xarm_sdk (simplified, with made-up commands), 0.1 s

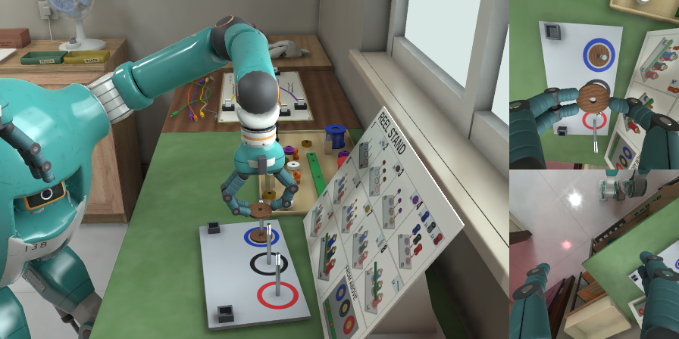R 378 -223 280, 0 0 -100, 0 100 0, 126, tips 0 -75 146, 12 74 147, -12 74 147. L 559 156 108, -1 3 -100, 75 66 2, 38, tips 0 27 129, 12 -27 131, -12 -27 131. Base. Camera 1009 -551 628, -49 74 -46, 84 54 -2
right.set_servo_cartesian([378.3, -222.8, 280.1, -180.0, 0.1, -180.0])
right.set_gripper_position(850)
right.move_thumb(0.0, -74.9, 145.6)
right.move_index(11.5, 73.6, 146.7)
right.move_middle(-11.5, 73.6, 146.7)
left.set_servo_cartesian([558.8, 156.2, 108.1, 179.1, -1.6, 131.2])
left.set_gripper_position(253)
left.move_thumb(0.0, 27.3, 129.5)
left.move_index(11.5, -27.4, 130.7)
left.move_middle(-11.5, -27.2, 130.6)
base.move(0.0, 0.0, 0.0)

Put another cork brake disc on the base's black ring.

right.set_servo_cartesian([378.6, -222.7, 280.0, -180.0, 0.1, -180.0])
left.set_servo_cartesian([581.2, 141.9, 120.1, 179.9, 1.7, 131.2])
left.set_gripper_position(152)
left.move_thumb(0.0, 24.1, 128.2)
left.move_index(11.5, -24.8, 130.1)
left.move_middle(-11.5, -24.2, 129.6)
base.move(-0.1, 0.0, 0.0)
